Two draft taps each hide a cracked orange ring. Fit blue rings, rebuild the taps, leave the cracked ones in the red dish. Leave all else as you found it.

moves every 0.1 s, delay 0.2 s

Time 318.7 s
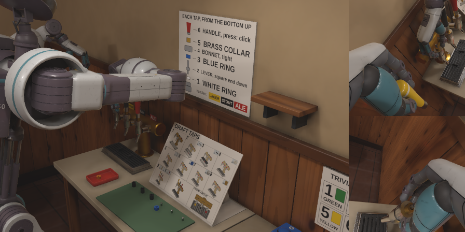C521 R419674722501600495475505597032t517531653i535582655m509585655e491608606 L367634753500600500400500495020t522466653i534425655m509426654e263623689

R500481500t503493500i499509500m500507500 L518502489
R500472499500502500500t503494500i499507500m500504500 L530503482500498500500
R501468496500504500500t503497500 L540503476500497500500
R503471486501506500500 L545504473500496500500
R504479475502507501500 L546504472500496499500
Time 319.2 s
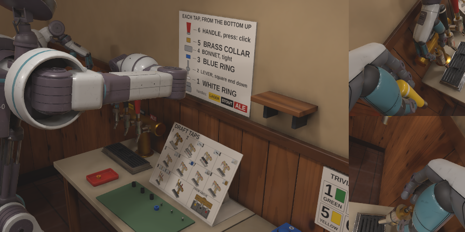C521 R419665722501600495474505597046t520525653i534591655m509592655e492603606 L377635747500600500400500493020t522466653i534425655m509426654e267625692

R504489461502507501500e523493474 L546505472500497499500
R503497450501508500500 L547504472500497499500
R502505444500508500500 L546503472501497499500
R501510444500508500500 L545504472500497500500
R502513445500507500500e520509466 L541504475500497500500
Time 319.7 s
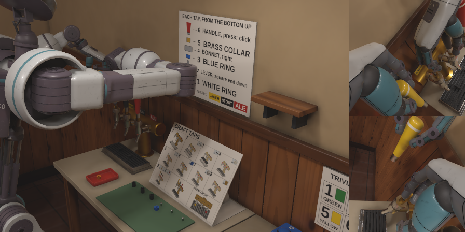C521 R421658703500600498488502599047t521525653i534591655m509591655e504601592 L402638733500600500401500486020t522466653i534425655m509426654e283633697

R503514445500507500500e518509465 L535504479500497499500
R504514446500507500500e516510465 L523504485
R504512449500507500500e514510467 L512504492500499500500t502478493i497515495
R503510459499505500500e511508474 L504504497
R502507472499503500500e507505482
